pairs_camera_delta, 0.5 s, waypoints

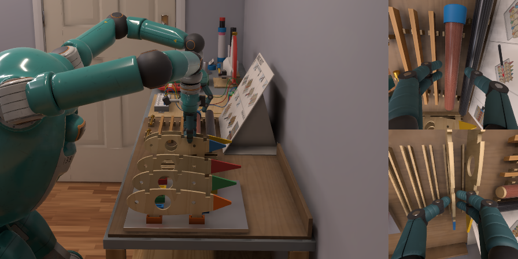R -13 21 1771, -1 91 41, 0 -41 91, 11, tips 0 -14 145, 12 13 147, -12 13 147. L 5 -76 2076, 2 96 29, 100 -2 0, 42, tips 0 30 146, 12 -29 147, -12 -29 147. Base. Camera 628, 1 -96 -29

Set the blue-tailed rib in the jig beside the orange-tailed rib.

R: position x=+0 y=+0 z=+1 rotation rx=+0.5 ry=+0.3 rz=+0.6 grip=-11 thumb thumb_x=+0 thumb_y=+5 thumb_z=-1 index index_x=+0 index_y=-8 index_z=+0 middle middle_x=+0 middle_y=-8 middle_z=+0 | L: position x=+0 y=-1 z=+1 grip=+1 thumb thumb_x=+0 thumb_y=+0 thumb_z=+0 index index_x=+0 index_y=+0 index_z=+0 middle middle_x=+0 middle_y=+0 middle_z=+0 | base forward=+0 left=+0 turn_left=+0.0
